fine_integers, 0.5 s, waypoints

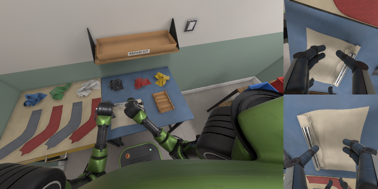R 433 -21 855, 13 0 -99, -99 3 -13, 61, tips 0 -40 145, 12 39 147, -12 39 147. L 433 138 859, 0 0 -100, 99 17 0, 26, tips 0 22 145, 12 -21 146, -12 -21 147. Base. Camera 99 -16 1604, 51 -12 -85, -23 -97 0
43322,-2113,85544,-21158,21841,-1405,6117,0,-3955,14546,1152,3872,14667,-1152,3873,14663,43268,13816,85889,-20256,-23951,8,2609,0,2205,14547,1152,-2113,14647,-1151,-2115,14684,0,0,0

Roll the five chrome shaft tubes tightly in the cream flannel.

40569,-3104,84977,-21344,22240,-840,3532,0,-2479,14549,1151,2484,14670,-1152,2486,14666,40899,12137,85191,-20829,-23425,159,2584,0,2214,14543,1152,-2126,14642,-1151,-2128,14678,9,-3,-1
